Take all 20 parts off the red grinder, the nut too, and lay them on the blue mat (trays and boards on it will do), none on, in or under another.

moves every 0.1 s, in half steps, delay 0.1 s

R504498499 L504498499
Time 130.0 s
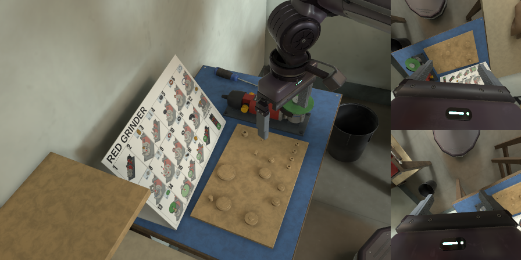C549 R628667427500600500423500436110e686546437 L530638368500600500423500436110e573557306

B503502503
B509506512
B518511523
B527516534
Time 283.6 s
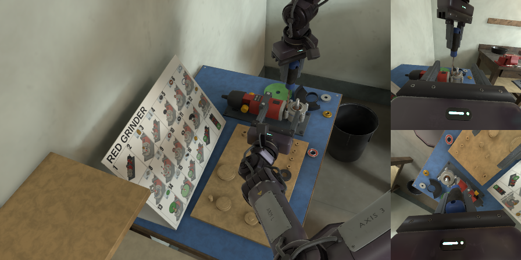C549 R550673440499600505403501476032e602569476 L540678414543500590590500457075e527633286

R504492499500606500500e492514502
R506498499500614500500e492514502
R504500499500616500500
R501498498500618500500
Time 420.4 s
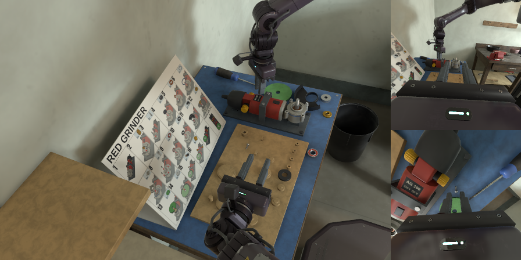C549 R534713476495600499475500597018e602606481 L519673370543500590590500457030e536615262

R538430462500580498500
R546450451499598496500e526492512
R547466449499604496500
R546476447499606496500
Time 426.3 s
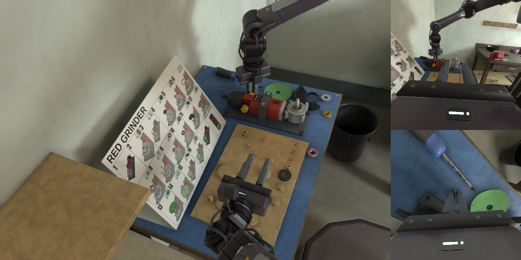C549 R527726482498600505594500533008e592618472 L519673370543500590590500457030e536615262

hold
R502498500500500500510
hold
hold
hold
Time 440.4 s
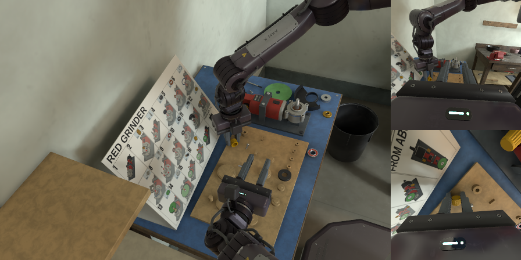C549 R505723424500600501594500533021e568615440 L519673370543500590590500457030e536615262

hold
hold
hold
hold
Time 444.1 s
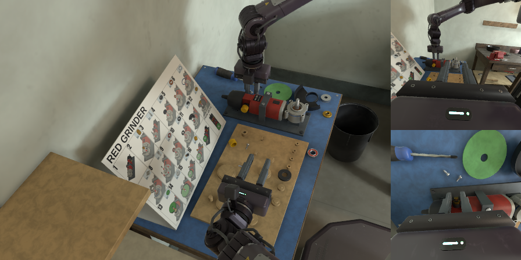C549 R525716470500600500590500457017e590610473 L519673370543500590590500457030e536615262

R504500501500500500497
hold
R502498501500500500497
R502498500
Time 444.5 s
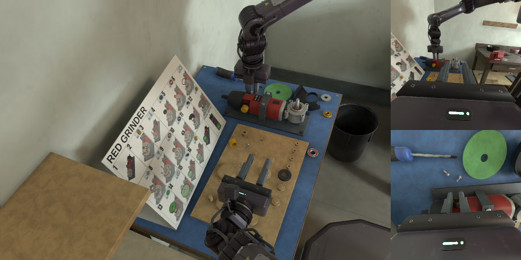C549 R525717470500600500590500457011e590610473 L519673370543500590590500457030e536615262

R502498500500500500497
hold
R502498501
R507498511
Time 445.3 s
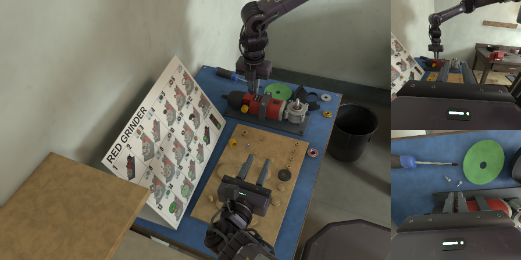C549 R528714475500600500590500457009e594608476 L519673370543500590590500457030e536615262

R500418492
R481436447
R464470406e450488467
R455504386e438508450
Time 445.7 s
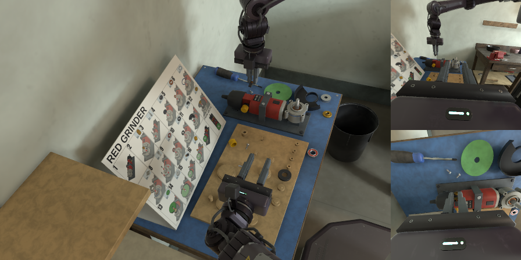C549 R524701465500600500590500457009e591603475 L520673370543500590590500457030e536615262

R453526386e431526437
R462552396
R468566415
R484570452
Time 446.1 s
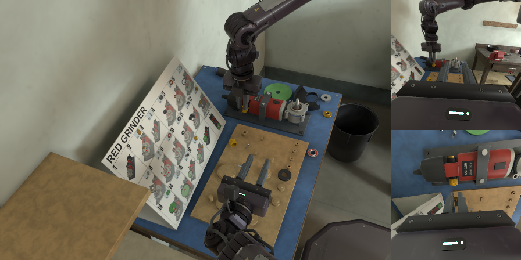C549 R514712443500600500590500457009e578610461 L519673370543500590590500457030e536615262

R497564486
R502550501
R505532503
R504514501
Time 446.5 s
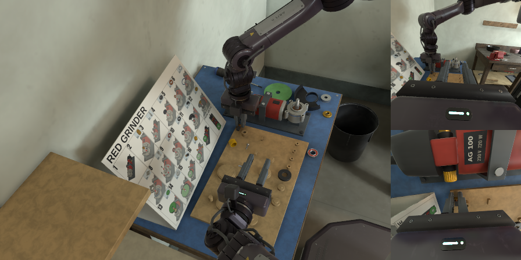C549 R513723441500600500590500456009e576617456 L519673370543500590590500457030e536615262

hold
hold
hold
R502500501500500500524
hold
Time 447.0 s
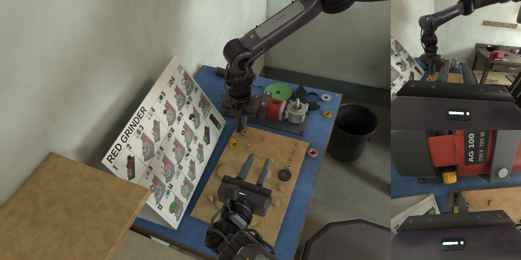C549 R513723441500600500590500457009e576617455 L519673370543500590590500457030e536615262

hold
hold
R504498501
hold
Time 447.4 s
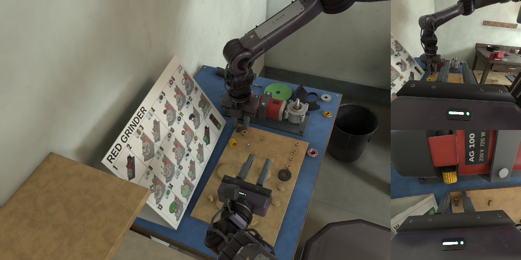C549 R513724441500600500590500457033e576617455 L519673370543500590590500457030e536615262

R504494501
R502476501500498500500
R502456501500488500500
R505450505500454500500
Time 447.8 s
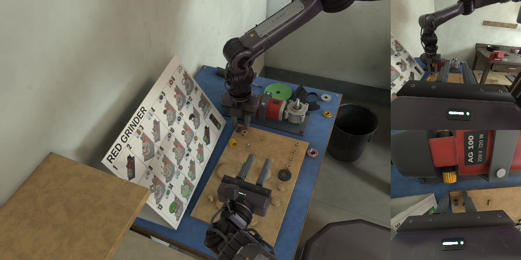C549 R513720441500600500591500458033e577614457 L519673370543500590590500457030e536615262

R507456511500420500500
R507464513500402500500e496452507
R505470513500396500500e490452501
R505474513500394500500
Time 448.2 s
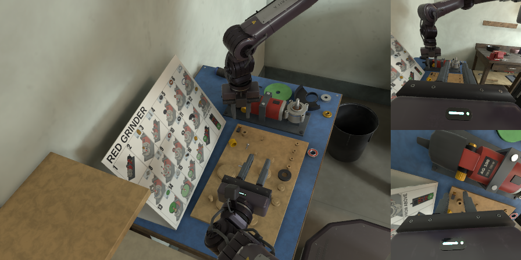C549 R514711443500600500598500518033e576604461 L519673370543500590590500457030e536615262

R507476511500394500500
R507478513500394500500
R507480513500394500500e496474499
R507482513500394500500e500484502
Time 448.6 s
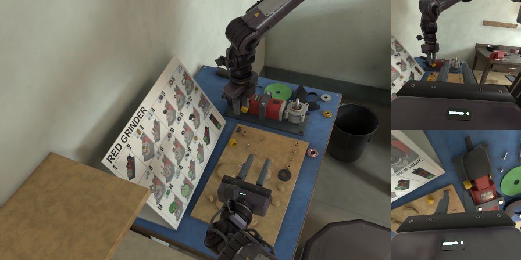C549 R514707446500600501554500584033e576596461 L519673370543500590590500457030e536615262

R507484513500394500500e501490504
R505486513500394500500e501494504
R505488513500394498500e500500502
R507492513500394498500e503500503 Le497504503
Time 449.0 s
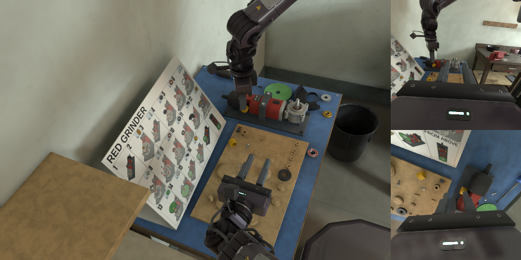C549 R515704448500600500477500597033e578594463 L519673370543500590590500457030e536616262

R507494513500394500500e500496502
R507512511500404500500e495510497
R506534509500420500500e492530494
R503550505500454500500e493542487
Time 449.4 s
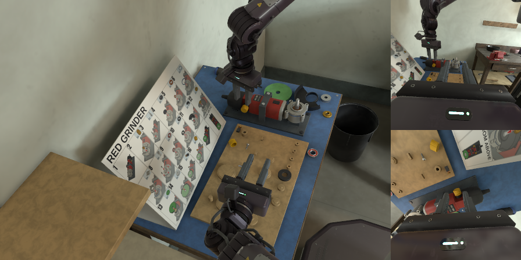C549 R516705450500600500416500555033e578596463 L519673370543500590590500457030e535615263

R503560503500484500500e492552484
R504550501e492540484
R504532499
R504514499
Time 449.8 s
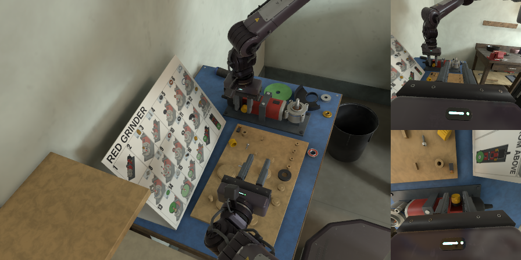C549 R516716451500600500410500543033e577603461 L519673370543500590590500457030e535615263

hold
hold
R502498501
R502498501500500500467
hold
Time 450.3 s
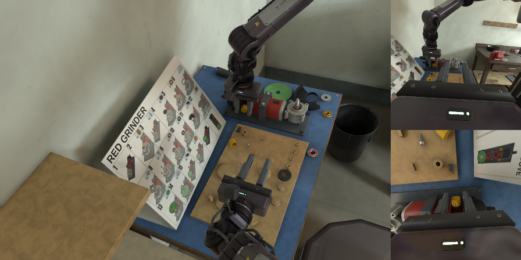C549 R516718451500600500410500543033e577604461 L519673370543500590590500457030e535615263

hold
hold
hold
hold
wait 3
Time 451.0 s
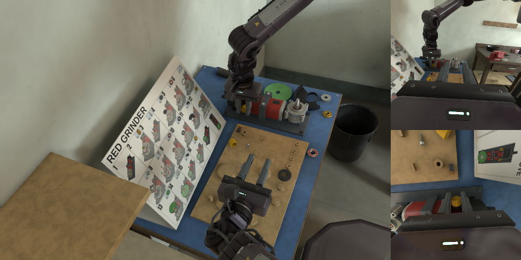C549 R516718451500600500410500543021e577604461 L519673370543500590590500457030e535615263

hold
R502498500
R498498490
R493496481
R490488476
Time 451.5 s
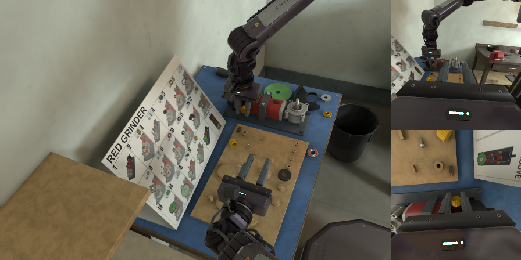C549 R515717450500600500410500543021e576604460 L519673370543500590590500457030e535615263

R490476469
R491458457
R491448440
R486466413
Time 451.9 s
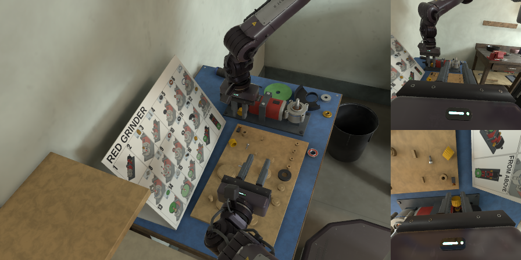C549 R512709439500600500410500543021e573600457 L519673370543500590590500457030e535615263

R480494389
R480522381
R481536391
R490546426
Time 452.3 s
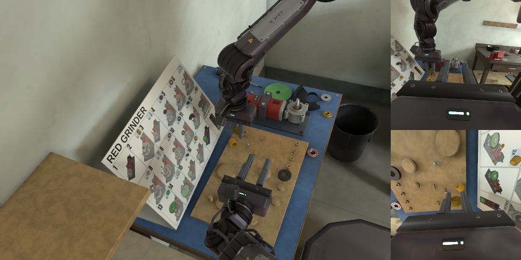C549 R507713415501600501410500543021e566605441 L519673369543500590590500457030e535615263

R497550464499500502500
R501542487
R504528499
R504514501
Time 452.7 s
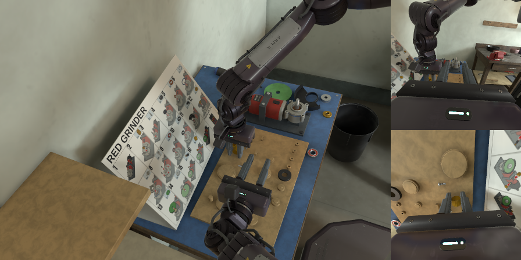C549 R506722410500600500410500543021e565612434 L519673370543500590590500457030e535615263

hold
hold
R502498501
R502498501500500500511
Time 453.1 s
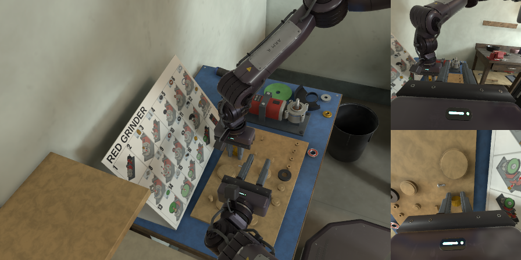C549 R506723409500600500410500543021e565612434 L519673370543500590590500457030e535615263

hold
R504498501
hold
hold
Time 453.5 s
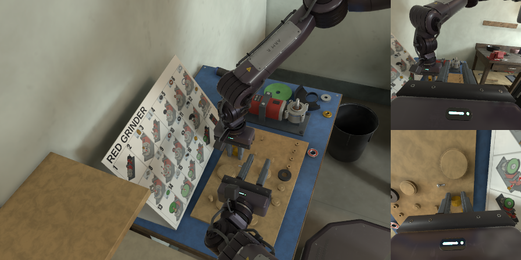C549 R506723409500600500410500543032e565612433 L519673370543500590590500457030e535615263

hold
R504494501
R504478501
R503456505
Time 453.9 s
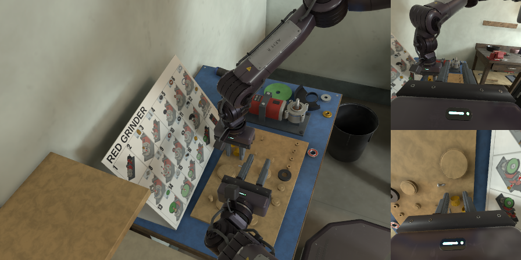C549 R506721409500600500410500543032e565611435 L519673370543500590590500457030e535615263

R507436519
R513424536
R519426565
R525440591
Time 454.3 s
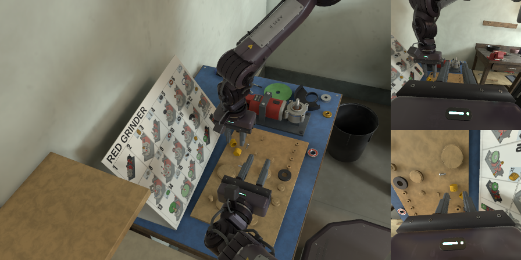C549 R508706417499600500410499543032e567600446 L519673370543500590590500457030e535615263

R528454604
R529466608
R530480610
R528500602
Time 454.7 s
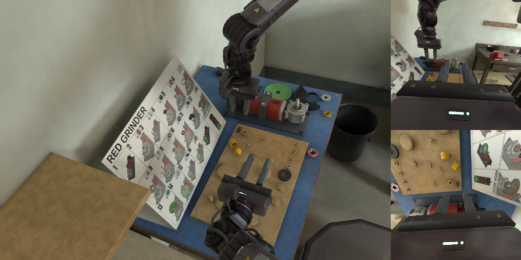C549 R514698441500600500410500543032e577593462 L519673370543500590590500457030e535615263

R520536571
R511566536
R505570513
R503558503
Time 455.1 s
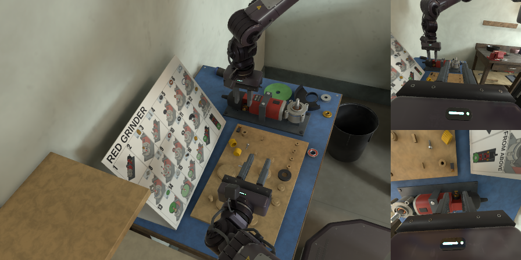C549 R516710451500600500410500543032e578599463 L519673370543500590590500457030e535615263

R502540500
R504526499
R504512501
hold
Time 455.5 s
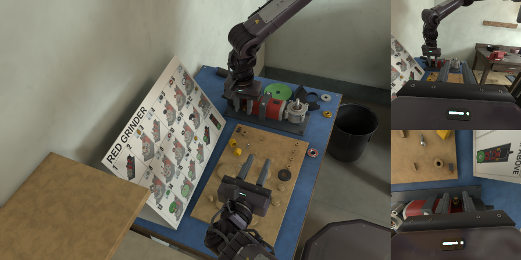C549 R516717451500600500410500543032e577604462 L519673370543500590590500457030e535615262

hold
hold
R502498500500500500497
hold
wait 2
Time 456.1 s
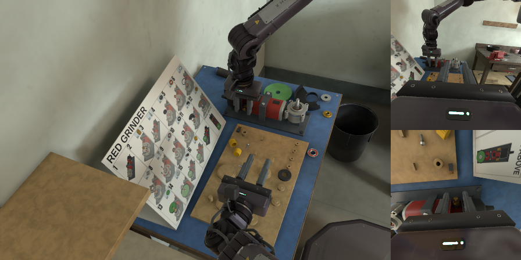C549 R516717451500600500410500543032e577604461 L519673370543500590590500457030e535615263

hold
R504498501500500500497
hold
R502498501500500500497
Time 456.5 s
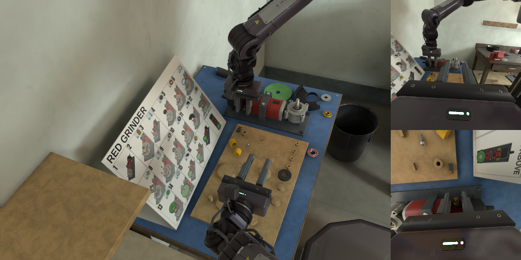C549 R516716451500600500410500543026e577603461 L519673370543500590590500457030e535615263

hold
R504500499500500500497
hold
R502498501500500502497
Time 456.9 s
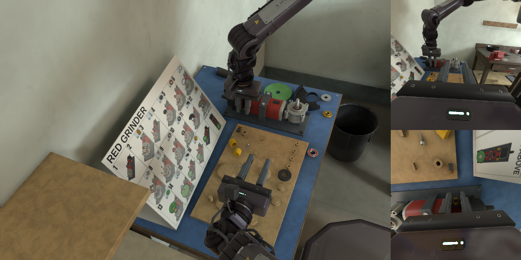C549 R516717451500600500410500543020e577604461 L519673370543500590590500457030e535615263

R502498501
R504498501500500500497
hold
R502498500500500500497
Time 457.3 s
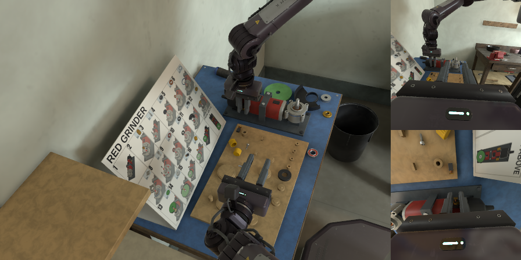C549 R516717451500600500410500543014e577603461 L519673370543500590590500457030e535615263

hold
R504498501498500500497
hold
R502500501
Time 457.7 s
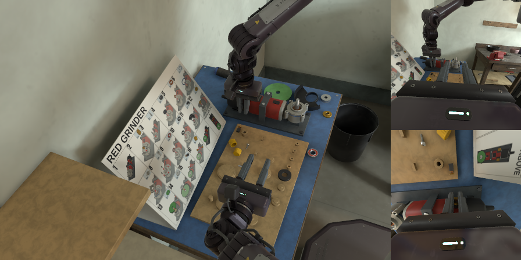C549 R516716451500600500410500543009e577603462 L519673370543500590590500457030e535615263

R502500500
R498500490500500500497
R493498479
R489490472
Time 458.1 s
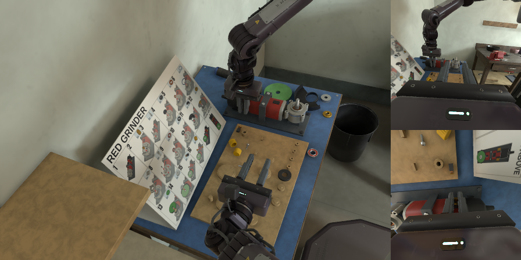C549 R516716450500600500410500543009e576604460 L519673370543500590590500457030e535615263

R492478475500506500500
R500462475500528500500
R513454476500554500500
R520466474500578502500
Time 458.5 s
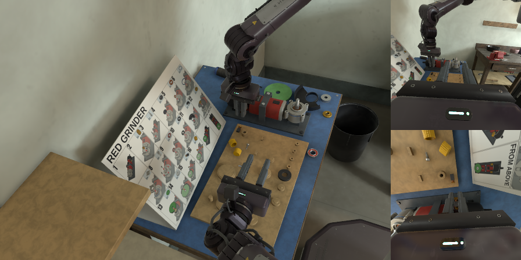C549 R514711444500600500417500556009e577601461 L519673370543500590590500457030e535615262

R523484469500596500500
R524496465500602500500
R522498464500604500500
R522502466500604500500
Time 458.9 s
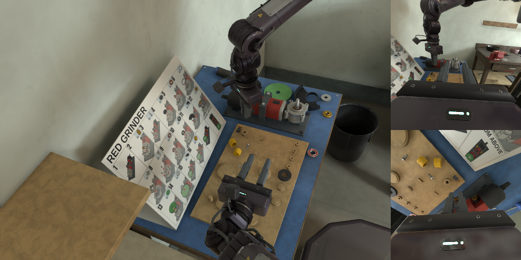C549 R518707437500600500475500597009e580606464 L519673370543500590590500457030e535615263

R522504466500604500500
R524506465500604500500
R524506465500604500500e502528493
R522508466500604500500e502524493
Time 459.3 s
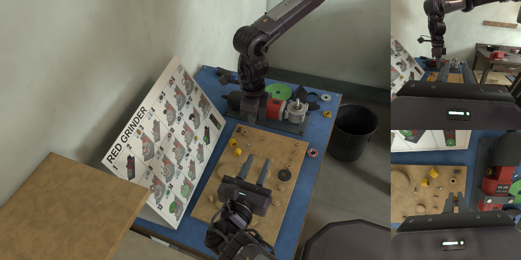C549 R523709429500600500551500586009e582613464 L519673370543500590590500457030e535615263

R522510466500604500500e498518490
R522514466500604500500e499520490
R522516466500604500500e497518488
R522522466500602500500e497518486
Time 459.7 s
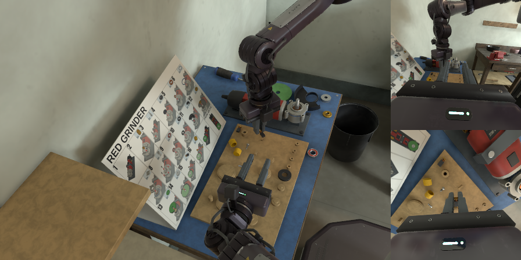C549 R527711421500600500597500524009e582617463 L519673370543500590590500457030e535615263

R521526468500596500500e500528485
R517534477500574500500e502534483
R513540486500546500500
R507536494500522500500
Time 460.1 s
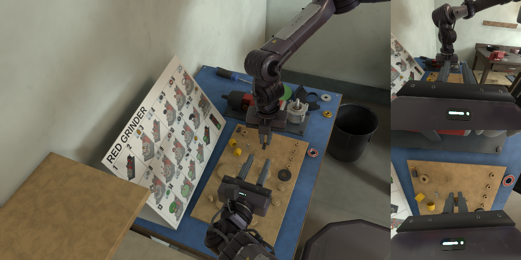C549 R531718415500600500593500462009e583624460 L519673370543500590590500457030e535615263

R504528499
R502514501
hold
hold
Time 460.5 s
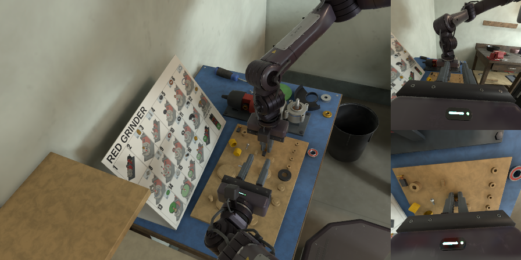C549 R531723414501600500590500457009e583626458 L519673370543500590590500457030e535615263

R502500501499500502540
R502500501499500502540
R502498501500500500540
R504498499500500500539
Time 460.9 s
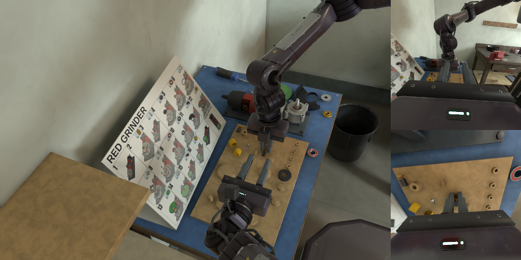C549 R531723415500600500590500457019e583626459 L519673370543500590590500457030e535615263

R502498500500500500500
hold
R502496501
R504476501
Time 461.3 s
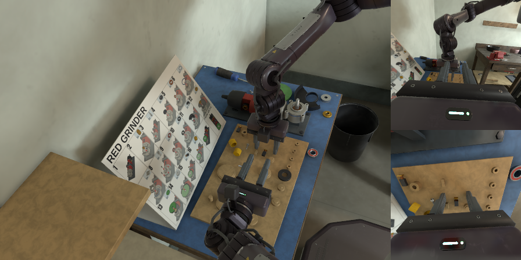C549 R531723414500600500590500457050e583626459 L519673370543500590590500457030e535615263

R505454503500494500500
R514436513500470500500e499452527
R525428525500442500500e499426537
R536432536500420500500e506414542
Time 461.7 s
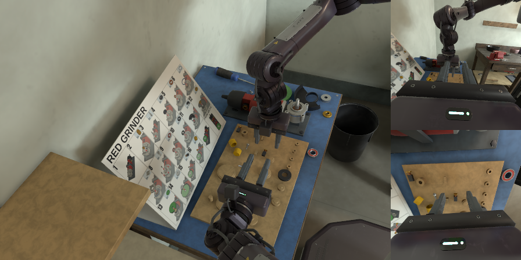C549 R533713416500600500596500472050e584616465 L519673370543500590590500457030e535615263

R542440543500406500500e519422543
R544448545500400498500
R544454543500398498500
R544460543500398500500
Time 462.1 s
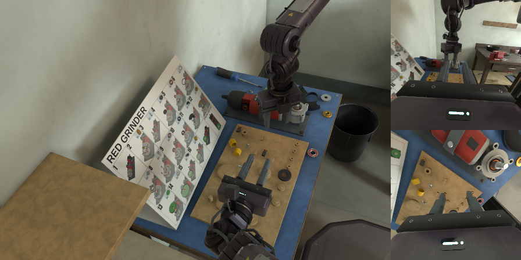C549 R541700425500600500591500542050e590601475 L519673370543500590590500457030e535615263

R544464543500398500500
R544468545500396500500e544458528
R542472545500396500500e546460526
R542478543500398500500e545466522
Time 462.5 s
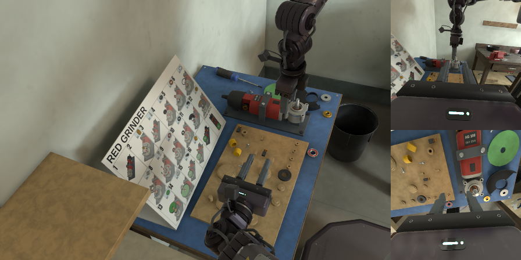C549 R550692435499600500534500594050e601592482 L519673370543500590590500457030e535615263

R541490539500404498500e542482518
R531524531500426500500e528512512
R521558519500454500500
R511566510500478500500
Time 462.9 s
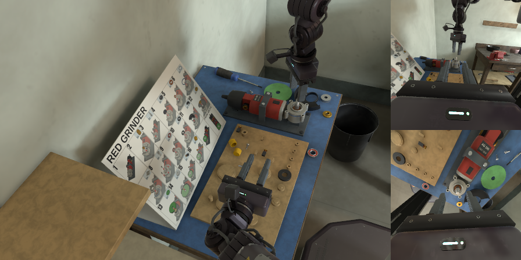C549 R558695442500600500473500596050e608593485 L520673370543500590590500457030e535615262

R503562503
R502546500
R504530499500500500500
R504514499
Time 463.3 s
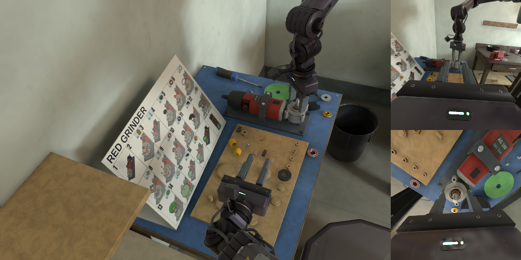C549 R558707443500600500467500594050e606598484 L519673370543500590590500457030e535615262

hold
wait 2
R502498501500500500460
R502498500500500500460
R502500500500500502460
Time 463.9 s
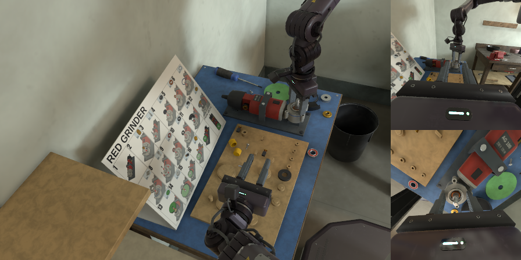C549 R558708443500600500467500594050e606599484 L519673370543500590590500457030e535615262

R502500500500500502460
R502500501500500500490
R502500501500500500490
R502494501500500500490
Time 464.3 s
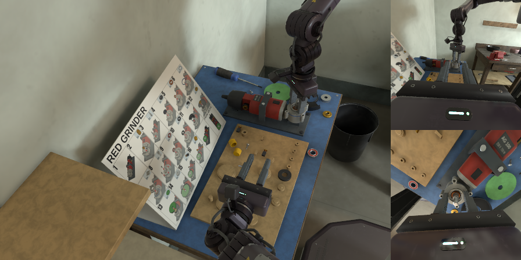C549 R558708443500600500467500594037e606599484 L519673370543500590590500457030e535615262

R502486501
R502474500
R502466500
R502460500
